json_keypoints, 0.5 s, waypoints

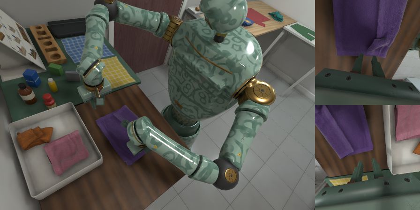R 543 -153 118, -5 -2 -100, 100 -3 -5, 26. L 472 96 57, -23 -2 -97, -97 1 23, 26. Base. Camera 714 263 716, -51 -37 -78, -76 62 21
{"right": {"points": [549.6, -150.8, 237.8, 520.4, -152.6, 119.1, 566.4, -153.9, 116.8]}, "left": {"points": [499.5, 98.3, 173.4, 449.4, 96.5, 62.0, 493.9, 96.1, 51.4]}, "base": [0.0, 0.0, 0.000]}

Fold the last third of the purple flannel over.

{"right": {"points": [549.6, -151.0, 237.9, 520.2, -152.9, 119.3, 566.2, -154.0, 116.9]}, "left": {"points": [525.6, 112.2, 243.2, 502.8, 110.5, 123.2, 548.6, 110.1, 123.2]}, "base": [0.0, -0.1, 0.000]}
